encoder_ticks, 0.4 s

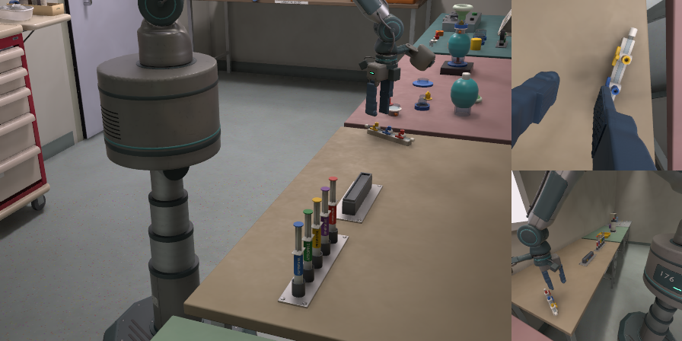R joints 32 61 79 0 40 55, 576 -344 103, -1 1 -100, 100 4 -1, 42. Torso joints 347. Base. Camera -852 -1639 720, 54 74 -39, 80 -60 -3
2416,2740,2951,2052,2507,2672,42,347,0,0,2048

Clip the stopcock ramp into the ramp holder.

2401,2789,2887,2053,2512,2699,42,347,0,0,2048
